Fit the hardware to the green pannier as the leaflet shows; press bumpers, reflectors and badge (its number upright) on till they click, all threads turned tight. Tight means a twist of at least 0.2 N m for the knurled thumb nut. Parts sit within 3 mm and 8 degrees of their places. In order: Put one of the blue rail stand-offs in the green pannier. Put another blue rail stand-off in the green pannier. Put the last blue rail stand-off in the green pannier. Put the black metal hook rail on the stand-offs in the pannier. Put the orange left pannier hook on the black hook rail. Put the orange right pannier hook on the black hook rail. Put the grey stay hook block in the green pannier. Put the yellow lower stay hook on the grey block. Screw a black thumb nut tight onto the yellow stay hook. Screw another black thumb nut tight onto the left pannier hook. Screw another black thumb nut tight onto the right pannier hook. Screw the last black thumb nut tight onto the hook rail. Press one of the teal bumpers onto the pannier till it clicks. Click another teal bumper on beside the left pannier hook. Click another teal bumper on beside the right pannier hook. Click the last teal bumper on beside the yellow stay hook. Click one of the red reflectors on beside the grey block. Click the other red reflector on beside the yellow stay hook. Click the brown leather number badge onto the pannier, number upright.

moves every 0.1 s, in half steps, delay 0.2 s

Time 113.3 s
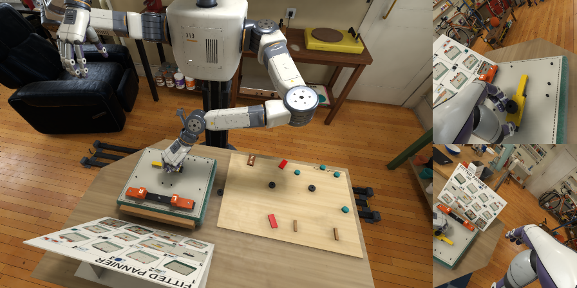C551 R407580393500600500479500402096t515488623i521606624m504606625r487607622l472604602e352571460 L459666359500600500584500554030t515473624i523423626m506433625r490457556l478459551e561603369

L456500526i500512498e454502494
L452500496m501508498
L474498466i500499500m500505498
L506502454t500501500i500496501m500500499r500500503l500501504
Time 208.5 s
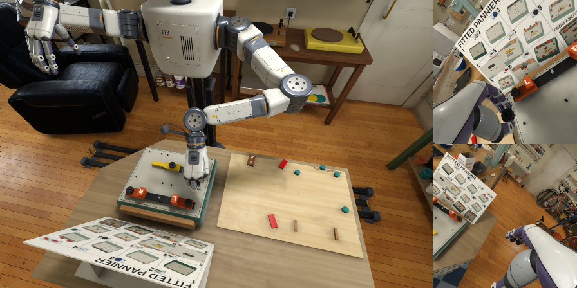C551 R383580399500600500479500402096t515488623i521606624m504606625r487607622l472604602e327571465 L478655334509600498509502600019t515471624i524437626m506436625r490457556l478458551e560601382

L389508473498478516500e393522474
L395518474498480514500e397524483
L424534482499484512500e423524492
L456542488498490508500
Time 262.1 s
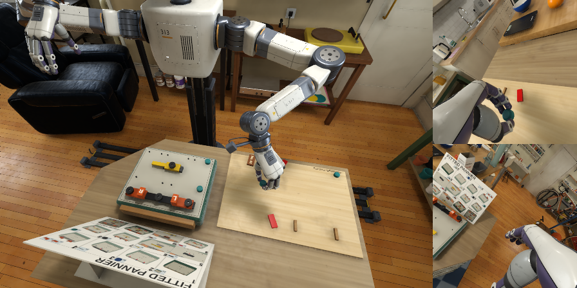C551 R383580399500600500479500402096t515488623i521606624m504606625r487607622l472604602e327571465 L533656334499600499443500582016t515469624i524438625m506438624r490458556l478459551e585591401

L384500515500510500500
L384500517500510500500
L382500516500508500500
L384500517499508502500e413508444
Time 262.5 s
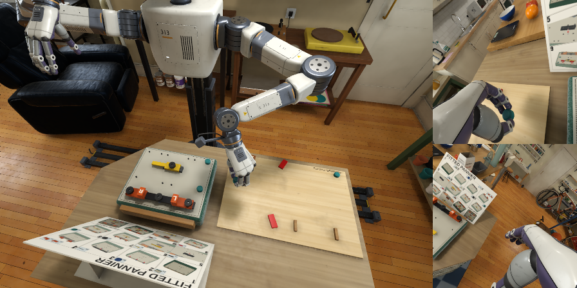C551 R383580399500600500479500402096t515488623i521606624m504606625r487607622l472604602e327571465 L513656337499600500448500586016t515469624i524438625m506438624r490458556l478459551e576592392

L384500517499508502500
L384498517500508500500
L382500516500510500500
L384500517500510500500e401506466
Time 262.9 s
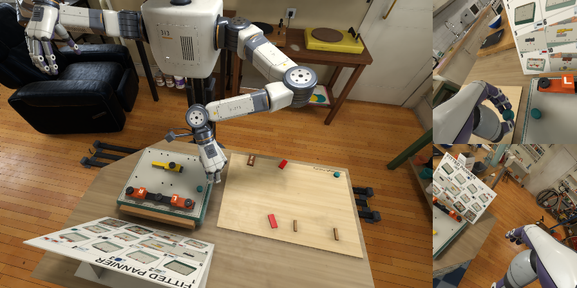C551 R383580399500600500479500402096t515488623i521606624m504606625r487607622l472604602e328571465 L487656341498600499454500589016t515469624i524438625m506438624r490458556l478459551e554595378

L384500517499508502500
L384500517499508502500
L384502517499508502500
L382500517500510500500e389506491
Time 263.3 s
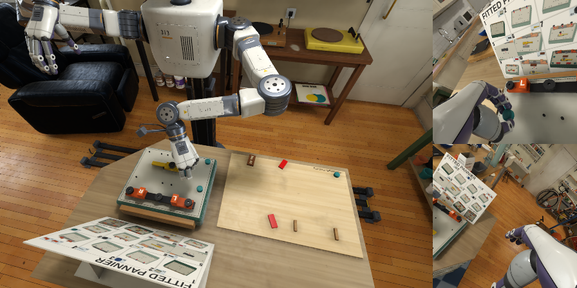C551 R383580399500600500479500402096t515488623i521606624m504606625r487607622l472604602e327571465 L464656344498600499459500591016t515469624i524438625m506438624r490458556l478459551e534597373

L382502517500510500500e389500498
L383506519499510502500e391502504
L388522518498508501500
L399538515498508501500
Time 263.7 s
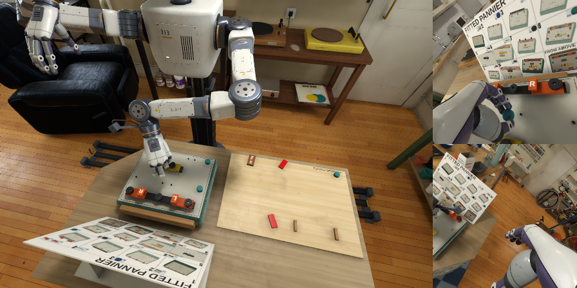C551 R383580398500600500479500402096t515488623i521606624m504606625r487607622l472604602e327570465 L441657347498600500465500594016t515469624i524438625m506438624r490458556l478459551e513598372

L425550511
L457550505499504502500
L483536502
hold
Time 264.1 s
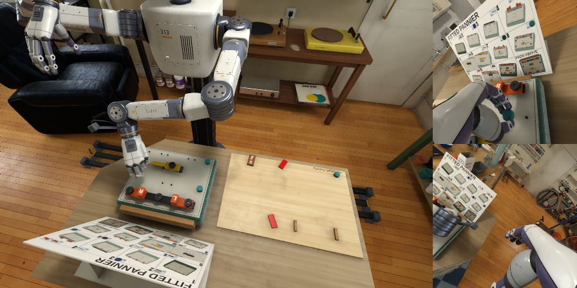C551 R382580399500600500479500402096t515488623i521606624m504606625r487607622l472604602e327571465 L423664350498600499469500595016t515469624i524438625m506438624r490458556l478459551e498604376

hold
hold
L500500500
L498502499
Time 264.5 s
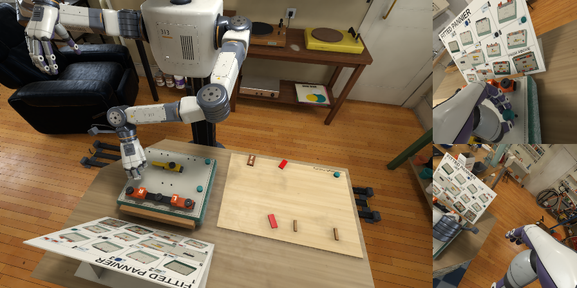C551 R383580399500600500479500402096t515488623i521606624m504606625r487607622l472604602e327571465 L421667350497600499470500595016t515469624i524438625m506438624r490458556l478459551e497605376

L496506499501500498500
L494510498
L492510498
L490510497
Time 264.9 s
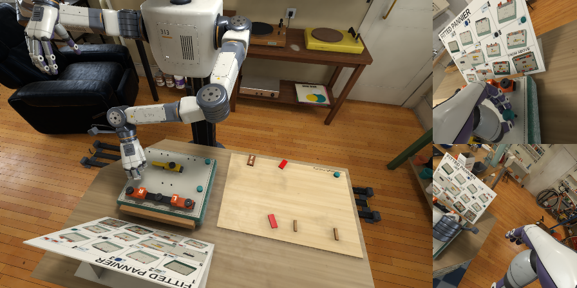C551 R383580399500600500479500402096t515488623i521606624m504606625r487607622l472604602e327571465 L421668350498600499470500595016t515469624i524438625m506438624r490458556l478459551e497605376

L492508500e490514506
L496510499e497520505
L500510500e500524506
L502508501498500499500e500524506
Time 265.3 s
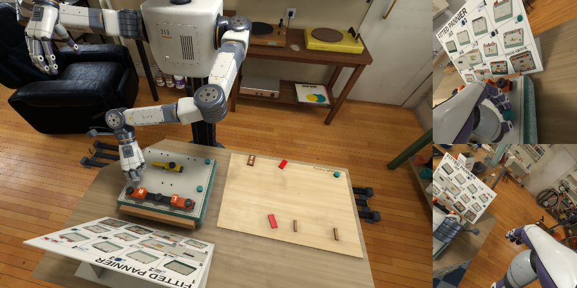C551 R383580399500600500479500402096t515488623i521606624m504606625r487607622l472604602e327571465 L419670350498600499470500595016t515469624i524438625m506438624r490458556l478459551e495608378

L502508501e500522506
L502510501e500522506
L500506500
L500504500
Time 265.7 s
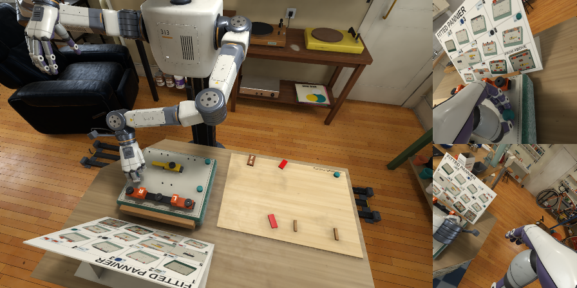C551 R383580399500600500479500402096t515488623i521606624m504606625r487607622l472604602e327571465 L420672350499600499470501595016t515469624i524438625m506438624r490458556l478459551e495612379

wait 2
Lt501491498i499504499m500505498r500499500
Lt500498500i500501500m500501500r500499500
Lt500502500i500498500m500498500r500501500
L500502500t500503500i500496500m500496500r500501500
L500494500502500499500t500504500i500496500
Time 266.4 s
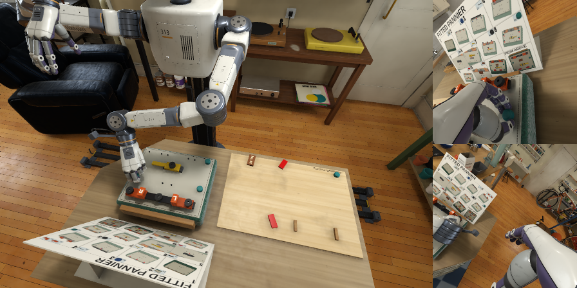C551 R383580399500600500479500402096t515488623i521606624m504606625r487607622l472604602e327571465 L420672350498600498470501595018t515470624i524437625m506437625r490458556l478459551e495613379

L498484499505500497500t500503500
L498476499503500497500t500502500m500498500r500500502l500501501
L497478503t500502500i500499500m500498500r500500504l500501503
L485486517i500498500m500498500r500501503
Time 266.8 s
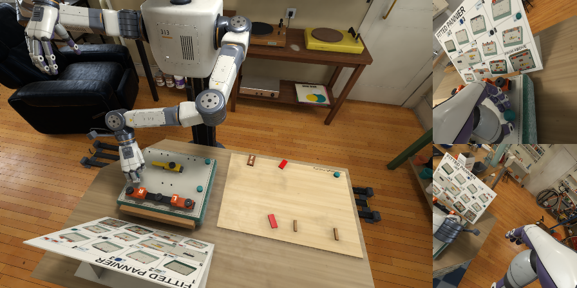C551 R383580399500600500479500402096t515488623i521606624m504606625r487607622l472604602e327571465 L419669350500600501470499595025t515473624i524433625m506434624r490458557l478459551e495612379

L473492530m500498501r500501506l501501506
L477500525l501501504
L489504512t500501501r500500504l501501504
L498508501r500500502l500500502
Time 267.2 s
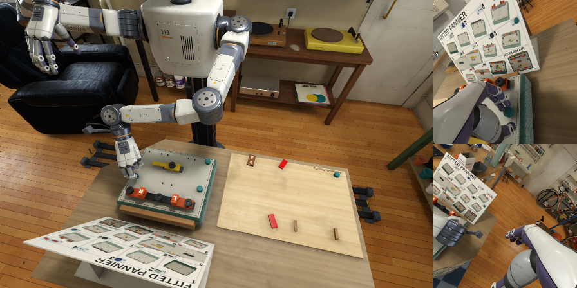C551 R383580399500600500479500402096t515488623i521606624m504606625r487607622l472604602e327571465 L416667354500600500470500595028t515475624i524431625m506431625r490460563l479461557e491611380

L500512500r500500502
L502514501
L502518501
L499520502
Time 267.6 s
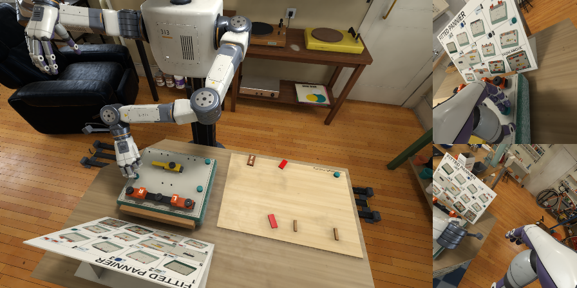C551 R383580399500600500479500402096t515488623i521606624m504606625r487607622l472604602e327571465 L416669354500600500470500595029t515475625i524431625m506432624r490460566l479461559e491612380

L499520502m500497502
Lm500496503
L501518502m500496504
hold
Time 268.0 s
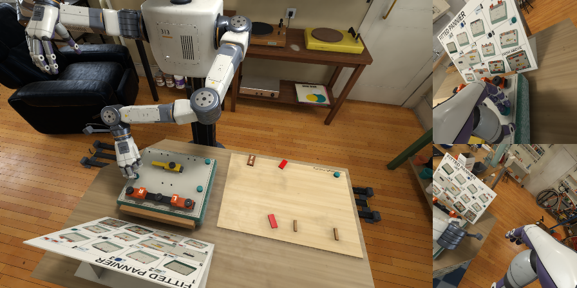C551 R383580399500600500479500402096t515488623i521606624m504606625r487607622l472604602e327571465 L416669354500600499470501595029t515475625i524431625m506433623r490460566l479461559e490612381

Lm500495505
hold
L508500502m501494505
L518470501m501493505e522482485
L544446497504494501500t500503500i500497501m500491504e543472476
L573434498501490502500m500497500e563470471
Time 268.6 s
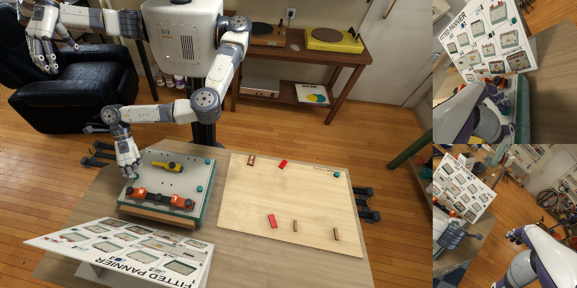C551 R383580399500600500479500402096t515488623i521606624m504606625r487607622l472604602e327571465 L416669354501600499470501595029t515475625i524431625m507432625r490460566l479461559e491612380

L598446503502488501500i500498500m499501497e588476471
L612468505500486500500m500503497e598464472
L617484502500486500500e600446475
L617496502501486498500e598434480
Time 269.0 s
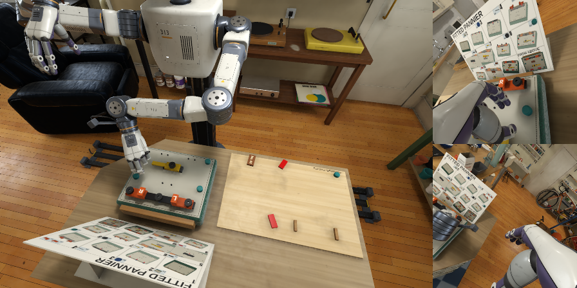C551 R383580399500600500479500402096t515488623i521606624m504606625r487607622l472604602e327571465 L428658354500600500465500594036t515478625i524428626m507426627r490460566l479461559e503607375

L619500502502486499500m500501500e600452491
L619500502502486499500e599460499
L619500502502486501500e604462507
L619500502502486501500e604470515
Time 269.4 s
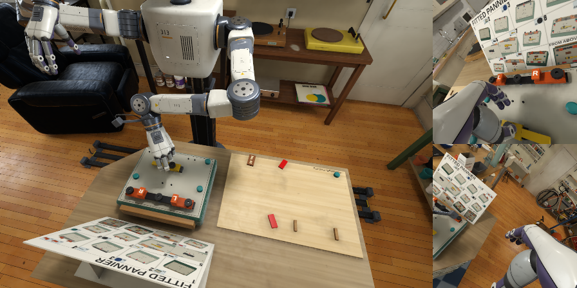C551 R382580398500600500479500402096t515488623i521606624m504606625r487607622l472604602e327571465 L454656355500600500455500589035t515478625i524428625m507428625r490460566l479461559e528595372

L619500504502486499500e604484523
L619500504501486498500e603494531
L617500504501486498500e606494538
L619500502500486500500e605494548
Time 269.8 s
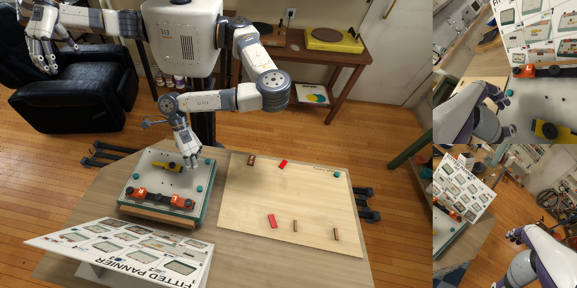C551 R383580399500600500479500402096t515488623i521606624m504606625r487607622l472604602e327571465 L478656356499600501447499585035t515478625i524428625m507428625r490460566l479461559e548591376

L617500502500486500500e604488554
L619502504500486500500
L617502504500486500500
L619498502501486498500
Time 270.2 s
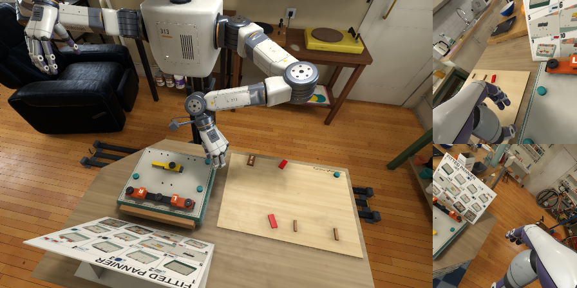C551 R383580399500600500479500402096t515488623i521606624m504606625r487607622l472604602e327571465 L501656356499600500439499579035t515478625i524428625m507428625r490460566l479461559e569590386

L617500504501486498500
L617502504500486500500
L617500504500486500500
L619500504500486500500
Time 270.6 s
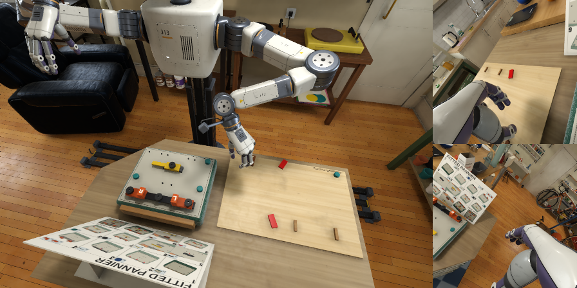C551 R383580399500600500479500402096t515488623i521606624m504606625r487607622l472604602e327571465 L525656357499600500432499573035t515478625i524428625m507428625r490460566l479461559e586589403

L619500504500486500500
L619500502500486500500
L619500502500486500500
L617500502500486500500
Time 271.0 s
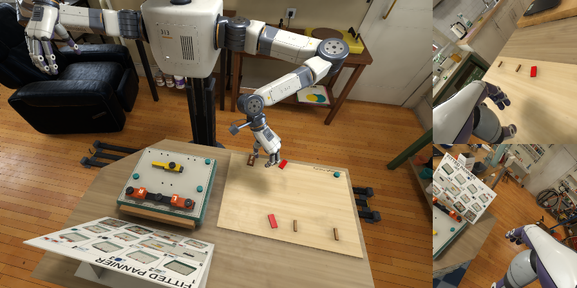C551 R383580399500600500479500402096t515488623i521606624m504606625r487607622l472604602e327571465 L548656357499600501425499566035t515478625i524428625m507428625r490460566l479461559e598588422

L617500504501486498500
L619500504501486498500
L619500504500486500500
L619500504500486500500
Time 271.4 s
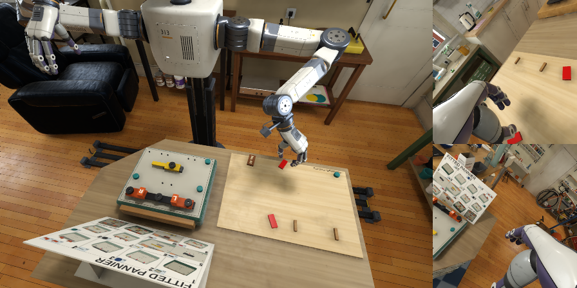C551 R383580399500600500479500402096t515488623i521606624m504606625r487607622l472604602e327571465 L571656358499600501419498559035t515478625i524428625m507428625r490460566l479461559e603587437

Re501500498 L617500502500486500500e508502550
L619502502498486499500
L615512503498486499500
L612528505501486498500
